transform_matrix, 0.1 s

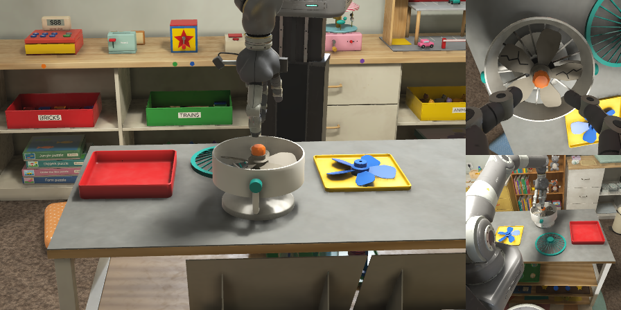R 795 77 217, -5 -1 -100, -100 -8 5, 57, tips 0 -41 176, 30 125 157, 0 39 178, -30 125 157. Base. Camera 2265 425 747, -89 -25 -38, -27 96 -1
matrix: 0.079 -0.995 -0.053 0.795 -0.997 -0.079 -0.007 0.077 0.002 0.053 -0.999 0.217; gripper: 0.057; thumb: 0.000 -0.041 0.176; index: 0.030 0.125 0.157; middle: 0.000 0.039 0.178; ring: -0.030 0.125 0.157
base: 0.000 0.000 0.000

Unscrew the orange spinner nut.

matrix: 0.080 -0.995 -0.052 0.795 -0.997 -0.080 -0.005 0.077 0.001 0.052 -0.999 0.217; gripper: 0.054; thumb: 0.000 -0.039 0.176; index: 0.030 0.124 0.157; middle: 0.000 0.037 0.178; ring: -0.030 0.124 0.157
